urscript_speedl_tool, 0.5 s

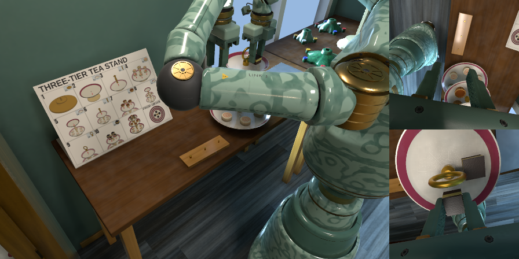R 208 456 872, 1 100 0, 77 -1 64, 27. L 58 378 680, 0 100 0, -57 0 82, 41. Base. Camera 752, 0 67 74, 100 0 0

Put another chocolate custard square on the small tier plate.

speedl(in_tool([0.001, -0.002, 0.039, -0.01, 0.00, 0.02]), a=5) # right
rq_move(193) # right
speedl(in_tool([0.000, 0.000, 0.000, 0.00, 0.00, 0.00]), a=5) # left
rq_move(160) # left
set_base([0.000, 0.000, 0.000])
